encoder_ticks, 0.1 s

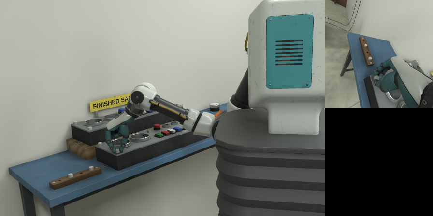R joints 19 6 97 12 -78 -9, 540 -246 78, 2 1 -100, 98 18 2, 6, tips 16 36 124, 24 58 125, 6 56 125, -10 42 56, -22 42 51. Torso joints 442. Base. Camera 35 927 535, 26 -93 -24, -96 -26 -6
2263,2120,3151,2190,1163,1950,6,16,36,124,24,58,125,6,56,125,-10,42,56,-22,42,51,442,0,0,2048

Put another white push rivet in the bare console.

2263,2119,3151,2190,1164,1950,0,16,44,121,23,54,123,6,52,123,-11,42,56,-22,42,51,442,0,0,2048
